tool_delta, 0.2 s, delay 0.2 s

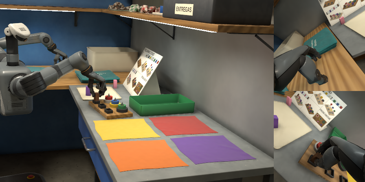R -194 477 1810, 1 100 1, 89 -1 45, 15, tips 16 31 124, 25 63 125, 6 62 125, -14 43 56. L -502 447 2390, 1 100 1, -87 1 -49, 65, tips 17 -6 124, 27 -87 124, 6 -88 124, -13 -40 67. Base. Camera 549, 1 24 97, 100 -5 0

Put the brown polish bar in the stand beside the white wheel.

R500500500500500500506t500496500i500503500m500503500r500498500 L500500500500500500499t500500500i500500500m500500500r500500500
